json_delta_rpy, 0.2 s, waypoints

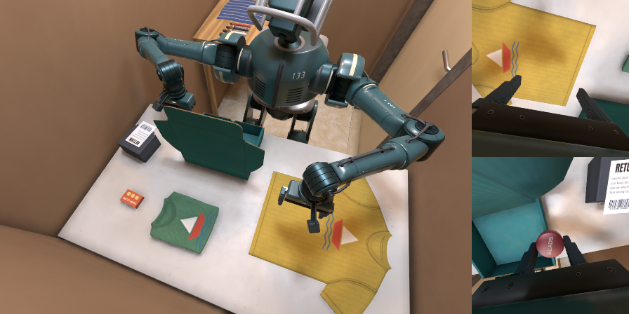R 314 -308 168, 7 0 -100, 1 -100 0, 50. L 507 182 171, 0 0 -100, 0 -100 0, 110. Base. Camera 748 96 832, -45 -21 -87, -35 94 -4

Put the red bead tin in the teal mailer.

{"right": {"position": {"x": -2.4, "y": 42.5, "z": -8.9}, "rotation": {"roll": 0.4, "pitch": 0.0, "yaw": 0.1}, "grip": 0.42}, "left": {"position": {"x": 0.1, "y": 0.0, "z": 0.0}}, "base": {"forward": -0.2, "left": 0.0, "turn_left": 0.0}}
